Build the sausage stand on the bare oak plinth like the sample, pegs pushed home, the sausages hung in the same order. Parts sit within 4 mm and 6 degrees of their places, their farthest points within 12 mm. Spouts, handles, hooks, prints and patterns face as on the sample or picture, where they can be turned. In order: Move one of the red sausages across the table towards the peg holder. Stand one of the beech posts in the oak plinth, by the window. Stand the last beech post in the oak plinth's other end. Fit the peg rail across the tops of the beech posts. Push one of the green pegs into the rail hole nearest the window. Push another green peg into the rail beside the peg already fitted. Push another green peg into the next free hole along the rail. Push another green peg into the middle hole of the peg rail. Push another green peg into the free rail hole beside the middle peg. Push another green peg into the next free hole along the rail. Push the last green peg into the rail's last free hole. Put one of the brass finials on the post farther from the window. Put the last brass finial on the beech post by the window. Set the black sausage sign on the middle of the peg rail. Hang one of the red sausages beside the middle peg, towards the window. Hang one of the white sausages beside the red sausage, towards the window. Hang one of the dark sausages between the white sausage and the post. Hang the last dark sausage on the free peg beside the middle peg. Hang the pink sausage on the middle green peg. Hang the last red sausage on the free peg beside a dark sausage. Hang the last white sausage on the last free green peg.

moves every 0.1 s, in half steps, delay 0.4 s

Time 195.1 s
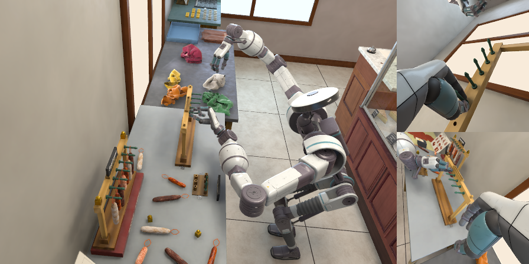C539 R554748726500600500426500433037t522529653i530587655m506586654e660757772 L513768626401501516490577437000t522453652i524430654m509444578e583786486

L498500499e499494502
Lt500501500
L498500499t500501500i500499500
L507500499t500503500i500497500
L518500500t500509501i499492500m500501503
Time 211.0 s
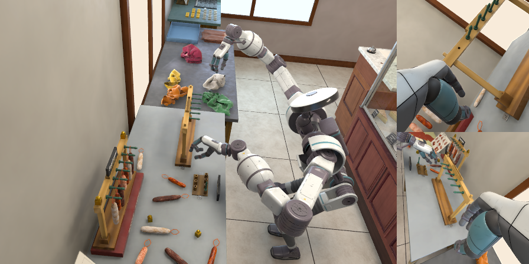C539 R554748726501600500426500433037t522529653i530587655m506586654e660757772 L518794568435576498567557452012t521465653i523419655m509446593e619768451

L504506473514488465500e508482497
L504504473512488464500
L503504470512490466500
L506506468510492469500
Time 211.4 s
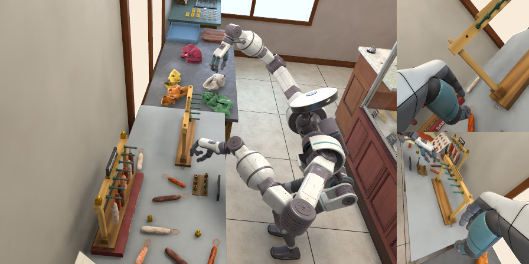C539 R554748726500600500426500433037t522529653i530587655m506586654e660757772 L520795563455589502583542463012t521465653i523419655m509446593e622765450

L512504461506494472500
L520500452502502477500
L527498442497508483500
L537496431490514489500e547506476
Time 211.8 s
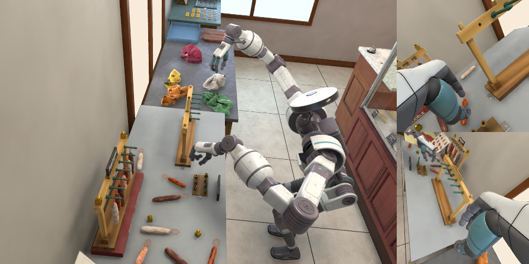C539 R554748727500600500426500433037t522529653i530587655m506586654e660756772 L522797557479597509594523473012t521465653i523419655m509446593e623762450

L543496427484518492500e551502475
L539506436485518495500
L528518454488514497500
L515524474494508499500
